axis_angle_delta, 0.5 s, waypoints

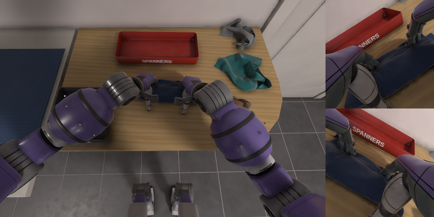R 424 -77 21, -1 16 -99, 100 1 -1, 96, tips 15 -12 123, 21 105 124, 4 106 125, -13 106 122. L 438 41 18, -4 -16 -99, -98 18 1, 96, tips 15 12 123, 21 -106 124, 4 -107 125, -13 -107 121. Base. Head 0 66. Camera 139 0 558, 41 0 -91, 0 -100 0

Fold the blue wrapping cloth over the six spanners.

right position: 0.4 0.0 -0.3; rotation: -0.10 0.40 0.91 0.4; thumb: 0.0 0.0 0.0; index: -0.1 0.1 -0.1; middle: 0.0 0.0 0.0; ring: 0.0 0.0 0.0
left position: 0.3 0.0 -0.3; thumb: 0.0 0.0 0.0; index: 0.0 0.0 0.0; middle: 0.0 0.0 0.0; ring: -0.1 0.0 0.1
base: 0.0 0.0 0.0
head: 0.0 -0.1
